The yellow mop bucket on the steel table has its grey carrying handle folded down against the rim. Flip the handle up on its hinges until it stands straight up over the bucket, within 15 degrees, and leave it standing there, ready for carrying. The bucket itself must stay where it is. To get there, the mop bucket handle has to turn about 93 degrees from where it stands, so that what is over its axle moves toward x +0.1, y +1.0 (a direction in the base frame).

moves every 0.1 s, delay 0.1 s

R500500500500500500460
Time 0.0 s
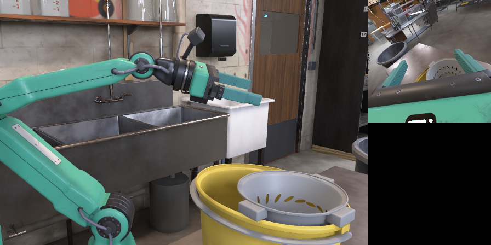C512 R537522427597524504501513401110

R499503498500501502460
R496509495500502506460
R492516490500504510460
R488523486501506514460
R485530482501508517460
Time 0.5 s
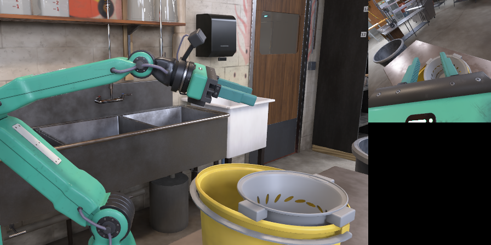C512 R535525425595530502498513401037

R483535478502509520472
R481538476502511521500
R480540475503511521500
R479541475503512521500
R478542476504512520500
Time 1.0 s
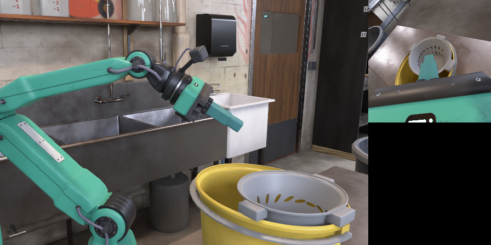C512 R528540416583555491481512403000

R478542476504513520500
R478543477505513520500
R479544478506513520500
R480545479506513520500
R481546481507512519500
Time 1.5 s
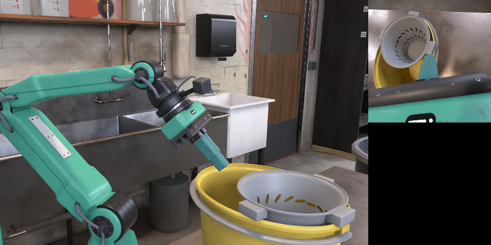C512 R520557407562577482460510409000

R482549483508511520500
R485549486508509519500
R489549490508507519500
R493544495507504516500
R497539500506501514500
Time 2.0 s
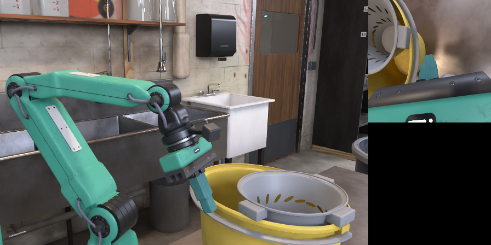C512 R514577401536592484446507416000

R501530503505499511500
R503522504504497508500
R503513504
R502507502
hold
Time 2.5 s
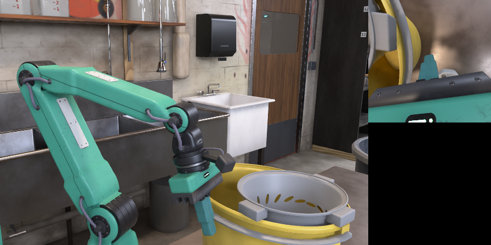C512 R514587402524596490447504415000

hold
hold
R506505506500496500500
R511509512500493501500
R514510514500491501500
R514507513500492500500
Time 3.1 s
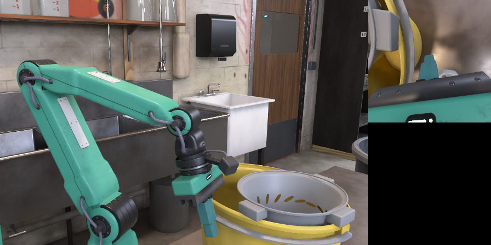C512 R516589403524597491450504414000

R511504511500494500500
R508501508500496500500
R505497505
R503492503
R502486502
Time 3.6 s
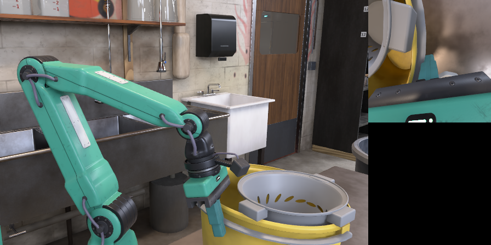C512 R520591407524597493457504410000

R501480501
R502476502500499500500
R503472502
R505468504500497500500
R508464506500496499500
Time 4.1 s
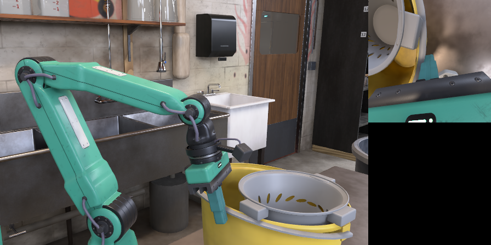C512 R520583408524597493458504409000

R512461509499495497500
R516460512499493495500
R520460515499492493500
R524461519499490492500
R529464522499489491500
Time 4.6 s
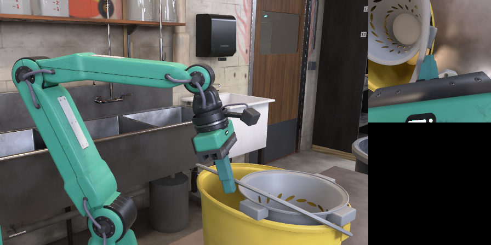C512 R525567411529596494465505406000

R532468525499488491500
R534473527499489491500
R535478527500489491500
R533484526500490491500
R529490524500492492500
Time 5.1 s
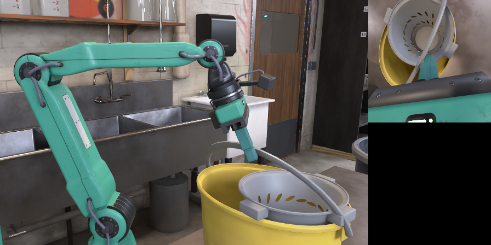C512 R538555421541591499481507402000

R523495520500493494500
R518498516500495495500
R513499512500497496500
R509500508500498497500
R506500505
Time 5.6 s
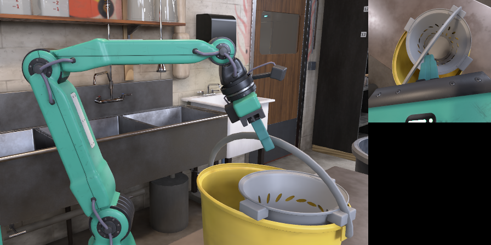C512 R547552428548588503491508401000

hold
hold
R500500501500500500500
hold
hold
R489497492500503498540
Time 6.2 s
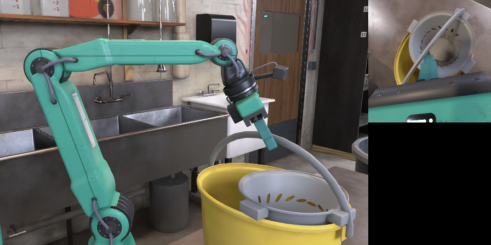C512 R548552430550587504492509401000

R479491485500505496540
R476477483500506493540
R479463487500504491540
R483453492500503489540
R485448496500501488540
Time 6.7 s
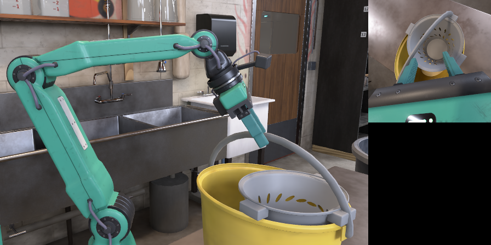C512 R541544425556583501488510401070

R486451499500500488531
R487455500500500489500
R488464501500500491500
R490473501500499493500
R493484501500499495500
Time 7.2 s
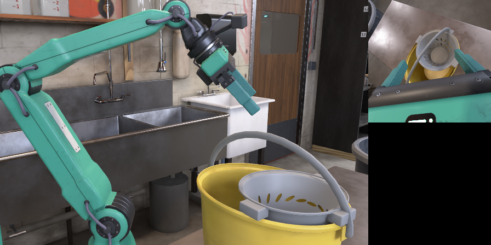C512 R536526424568573501489512401110

hold
R499497500500500499500
hold
hold
R500500500
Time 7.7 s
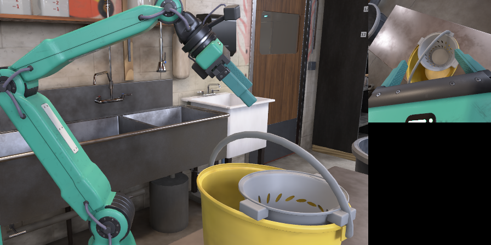C512 R535523425571571501490512401110

hold
hold
hold
hold
hold
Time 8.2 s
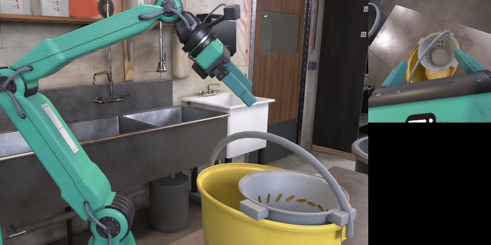C512 R534523425571571501490512401110

done
